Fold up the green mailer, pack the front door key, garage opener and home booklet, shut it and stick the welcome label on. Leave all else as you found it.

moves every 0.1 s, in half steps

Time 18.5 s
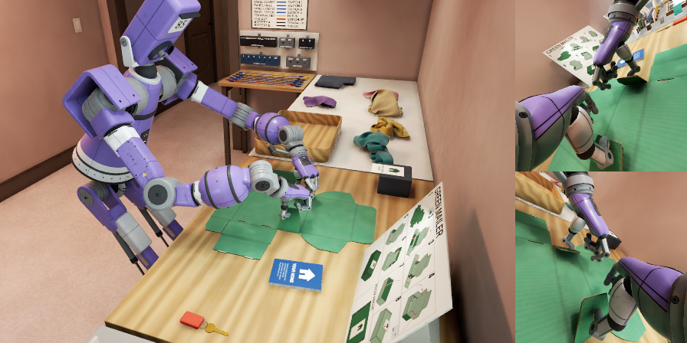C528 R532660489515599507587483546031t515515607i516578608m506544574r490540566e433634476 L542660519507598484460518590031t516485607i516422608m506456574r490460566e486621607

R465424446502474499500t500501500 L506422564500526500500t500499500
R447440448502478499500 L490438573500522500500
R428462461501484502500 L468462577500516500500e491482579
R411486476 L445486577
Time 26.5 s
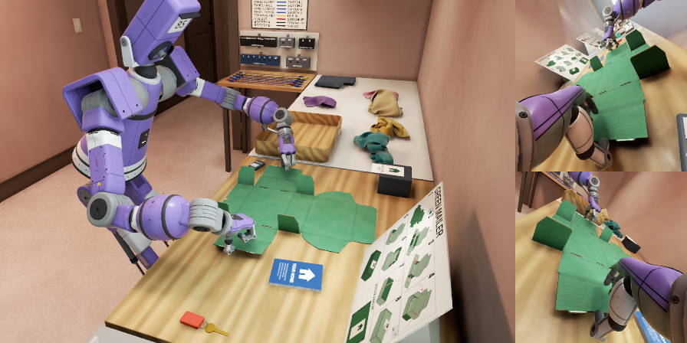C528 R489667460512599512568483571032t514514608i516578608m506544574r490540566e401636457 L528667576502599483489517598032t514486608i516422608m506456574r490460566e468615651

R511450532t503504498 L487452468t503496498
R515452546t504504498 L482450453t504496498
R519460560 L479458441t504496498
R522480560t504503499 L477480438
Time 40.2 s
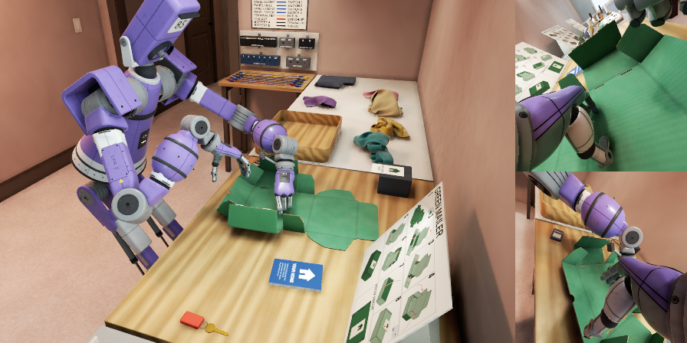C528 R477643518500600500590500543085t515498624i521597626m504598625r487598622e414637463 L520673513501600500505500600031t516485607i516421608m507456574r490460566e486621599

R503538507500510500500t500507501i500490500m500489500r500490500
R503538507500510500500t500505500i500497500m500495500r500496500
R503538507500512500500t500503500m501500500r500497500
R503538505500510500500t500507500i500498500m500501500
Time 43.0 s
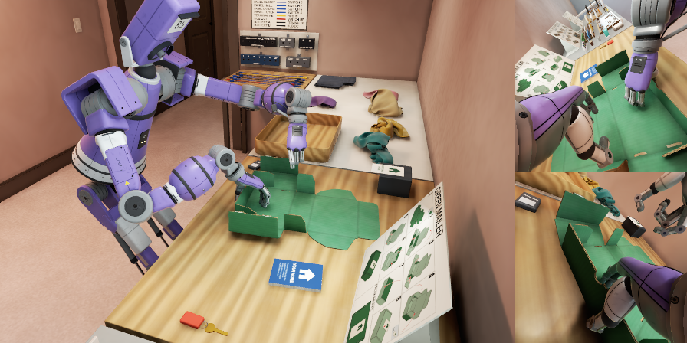C528 R494669515496600498594505534069t514505624i521589625m504588625r487590622e414642470 L532636532501599515507485599031t516485607i516421607m507456574r490460566e495602606

Rt500501500i500502500 L524472533509504500500
hold
Rt501501500m500503501
L504504498
Lt502499501i500499501
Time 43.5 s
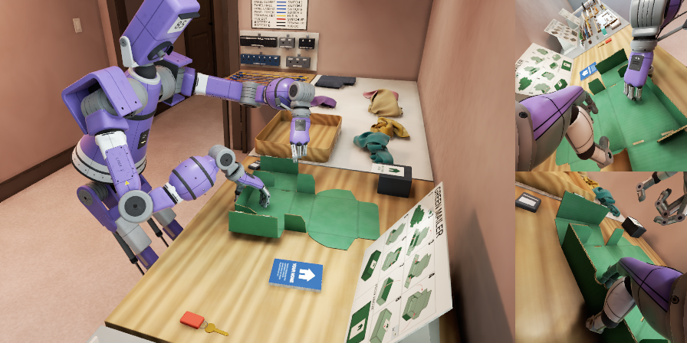C528 R494669515496600498594505534069t515505624i521589625m504588625r487590622e414642470 L533633534502598517508483598031t516485607i516421607m507456574r490460566e496599606

Lt522488504i500486506m499500512r500501504
Ri500503500 Lt544468499i502465506m498480541r499497526
Rt499500500m500504501 Lt551448486i504446494m497430549r496461553
Lt533436471i510454487m499397520r493408537
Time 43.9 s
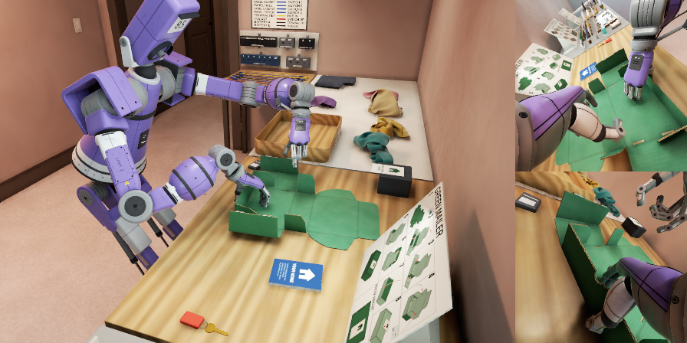C528 R494669515496600498594505534069t516505624i521589625m504588625r487590622e414642470 L533634534502598517508483598031t558459608i517387614m504438615r489457594e496599606

Lt501439466i508475489m500413492r493400506
Lt485458474i507490492m501456480r496430479
Lt488480486i503498498m500490491r499478486
Lt494494497i500512506m500505503r500496496
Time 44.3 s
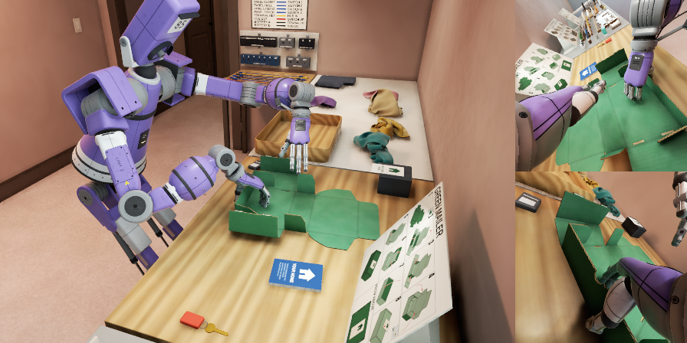C528 R494669515496600498594505534070t515504624i521589625m504589625r487590622e414642470 L533634534502598517508483598027t560398574i526360601m504352608r482357600e496599606

Ri500504500m499505501 Lt501502503i498536512m500527512r501515510
Rm499505502 Lt501504506i497547508m500549509r503540513
Lt502504504i498543497m500553499r504552508
Lt502503502i499526493r503547495
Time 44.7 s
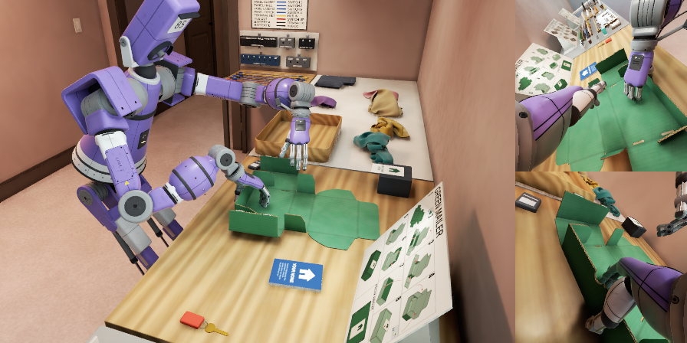C528 R494668515496600498594505534070t515504624i521589625m504589625r487590622e414642470 L533634534502598517508483598000t561400578i523408610m504400618r485395614e496599606

Rt499501501 Lt501502502r501527491
Rm499506502 Lt503503502i500504498m500505497
R498522496498500510500
Rt499500500m500504501 L517508508501502497500
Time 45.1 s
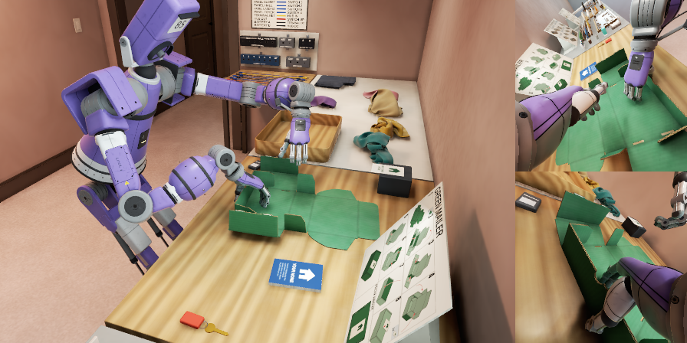C528 R494668515496600498594505534072t515503625i521591625m504589625r487590622e414642470 L533634534502598517508483598000t564403580i523419605m504415611r486422605e496599606

Rt500504500i500497500m500499500r500494500 L550522527505502487500
Rt500506500i500496500m500498500 L579536545507504477500
L592542554507506472500
Rt500504500 L588546551506506475500
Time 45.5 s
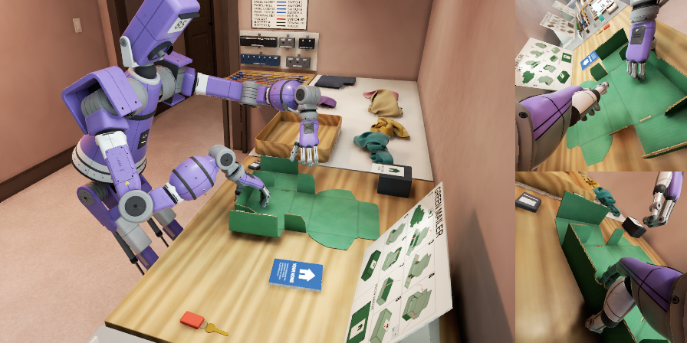C528 R494669515496600498594505534069t516505625i521590625m504588625r487584622e414642470 L547639542515597521508478597000t564404580i523419605m504416611r486422605e495599607

R498522496t499501500 L579556545507504477500
Rt499500500i500498500 L561572531505504482500
Rt499499500 L542594514e493524481
Rm500500501 L518592500
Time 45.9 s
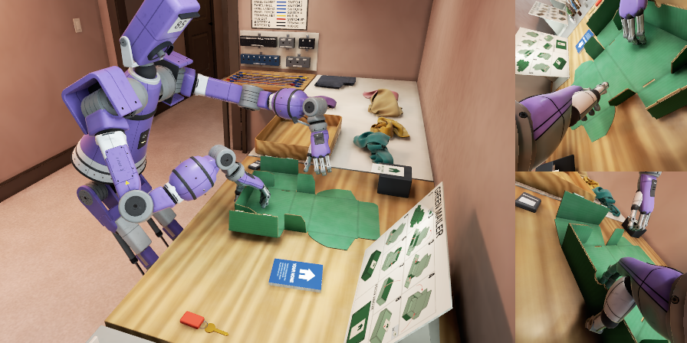C528 R494669515495600498594505534070t516504624i521590625m504588624r487584622e414642470 L560654550527594523508474596000t564404580i523419605m504416611r486422605e495602605

Ri500499501 L493556499
Rt499501501 L474514506
L465478510500502504500
Rt500501500 L461468512502506510500
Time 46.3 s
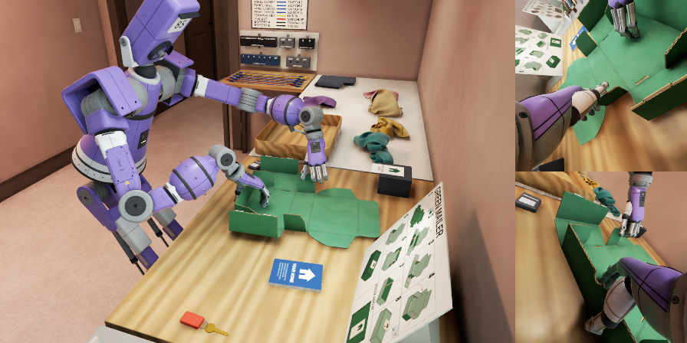C528 R494669515496600498594505534073t515501624i521590625m504588625r487584622e414642470 L556658550527594523508474596000t564404580i522419605m504416611r486422605e493605609

Rt500505500i500498500 L457470512503510516500
R498522496t500507500i500497500m500499500 L455480512503510521500
L453488513504510522500
Rt499503500 L452494511507510523500
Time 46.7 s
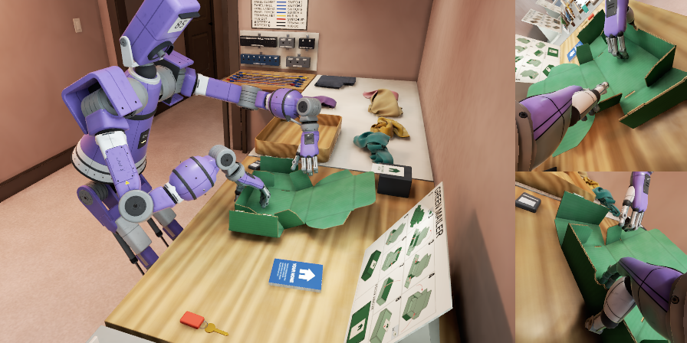C528 R495669515496600498594505534069t516504624i521590625m504588625r487584622e414642470 L547652553517596523517474595000t564404580i521420604m504416611r486422605e493603614

Rt499501501i500498501m500500501 L449498513507510523500i502499501
Rt499500501i500499501 L447500514507508519500
L448502516i503498501
Ri500499500 L445506515i501499500m501500500
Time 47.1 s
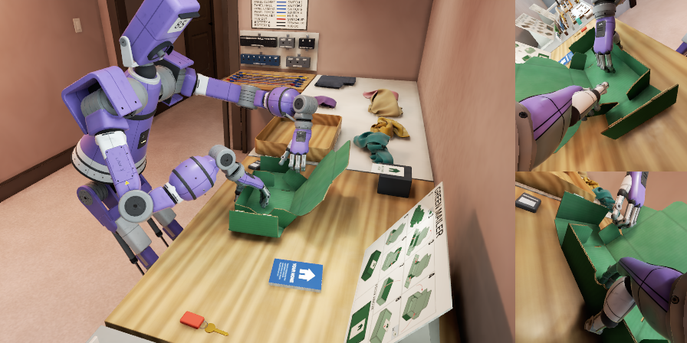C528 R494669515496600498594505534072t516502625i521590626m504588625r487584622e414642470 L536650556507597525524474594000t564404580i524420605m503416611r486422605e492604618

Rt499505500i500497500m500499500 L443512516m502500501e482508551
Rt499506500 L443518516i499501500
L450524515m502498502
Rt499503500 L457528512
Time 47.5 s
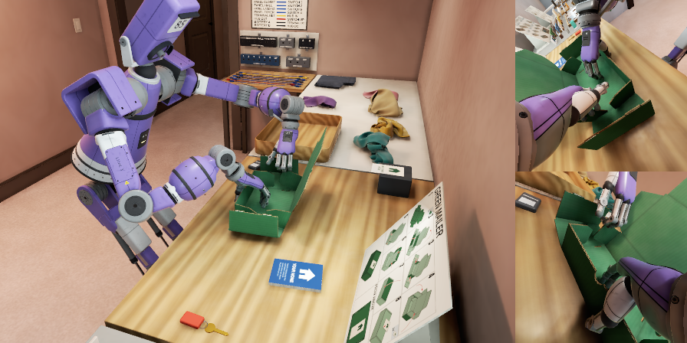C528 R494669515496600498594505534069t516505624i521590625m504588625r487584622e414642470 L525652559507597525524474594000t564404580i523420605m505418610r486422605e488606627

Rt499501500i500498500 L465528510
Rm500500501 L473528504m500497501
Rt499500501i500499501m500501501r500503500 L485528496
R494502496t499501500i500494500m500496500r500496500 L492528484m499500500
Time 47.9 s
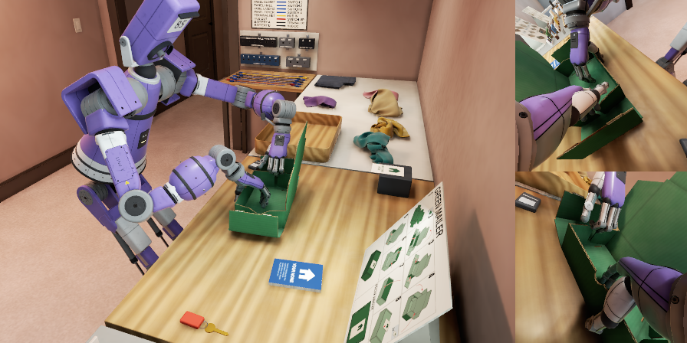C528 R494668515495600498594505534072t516503625i521590625m504589625r487585622e414642470 L518657559508597524525475594000t564404580i523420605m506415612r487424604e486609631

R487454495i500488500m500490500r500490500 L495528471r500498502
R482404495t500499500i500488500m500488500r500488500 L497528470i500499500r500496503
R477376493t500498500i500488500m500488500r500488500 L499528485
R477384480502494499500i500488500m500489500r500487500 Li500497501m498501500r499494504
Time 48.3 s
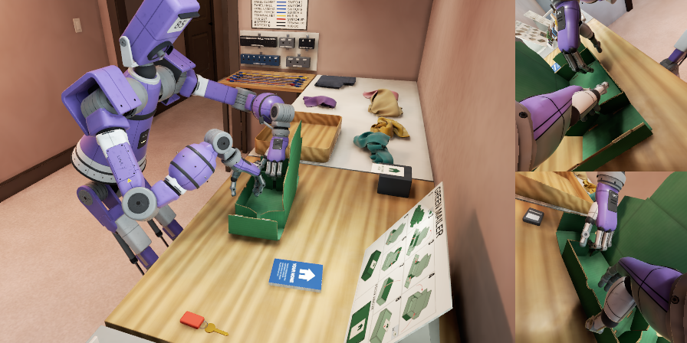C528 R490652514493600497594508534059t515504625i521577625m504577625r487573622e419638468 L517658554508597522525476594000t564404580i523421604m505415611r488424604e487610628

R486416451506480493500i500488500m500489500r500492500 Lr498495504
R496448422509466487500i500489500m500489500r500494500 Li500497502m499501499r498496504
R507476397514454482500t500506500i500500499m500501500r500501500 Lr498497504
R513494381517446479500t500502500i500499500m500500501r500498500 Li501498502m501500500
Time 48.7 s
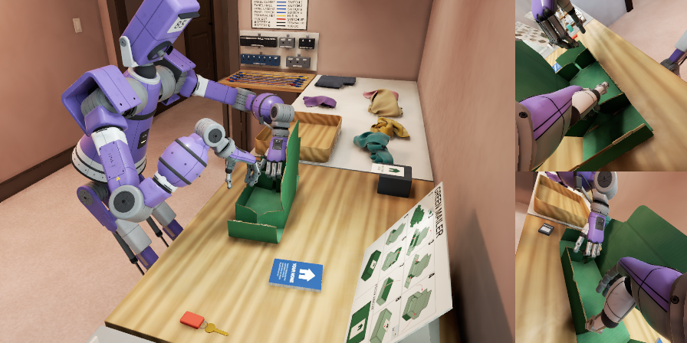C528 R489640500502600503584497554046t515504625i521565625m504565625r487564622e414632457 L517658553508597522525477594000t564404580i523420604m504416611r488420606e486610628

R517500372518442476500t500506500i500498500m500497500e450478459 Li501498502r497499503
R517500372517444474500t500509500i500497501m500495500e480480476
R517502377517444474500t500514500i500497500m500496500 Lr497500503
R520512382513448476500t500515500 Lr497501502
